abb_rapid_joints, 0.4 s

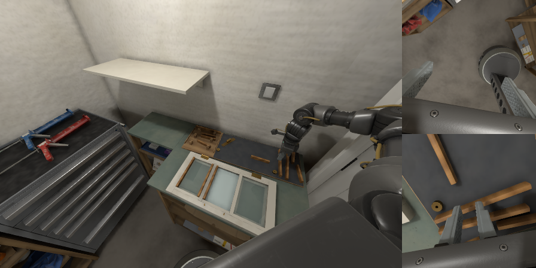R joints 91 76 -114 88 -67 1 65, 402 -611 77, 0 0 -100, 60 -80 0, 22. L joints -10 125 11 117 -73 30 128, 373 510 358, 0 0 -100, 0 -100 0, 110. Torso joints 859. Base. Head -21 43. Camera 128 -30 681, 68 -26 -68, -36 -93 0
T_ROB_R: MoveAbsJ [91.1,76.3,-114.5,87.9,-66.8,1.2,64.8], vmax, fine, tool0;
T_ROB_R: g_MoveTo 21.8;
T_ROB_L: MoveAbsJ [-9.6,124.9,11.3,116.8,-72.5,30.1,128.1], vmax, fine, tool0;
T_ROB_L: g_MoveTo 110.0;
Set_torso [859.3];
Set_base [0.0,0.0,0.0];
Set_head [-20.9,43.0];

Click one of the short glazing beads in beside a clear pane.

T_ROB_R: MoveAbsJ [87.3,76.8,-110.0,74.8,-67.9,5.4,92.0], vmax, fine, tool0;
T_ROB_L: MoveAbsJ [-9.6,124.9,11.3,116.7,-72.5,30.1,128.0], vmax, fine, tool0;
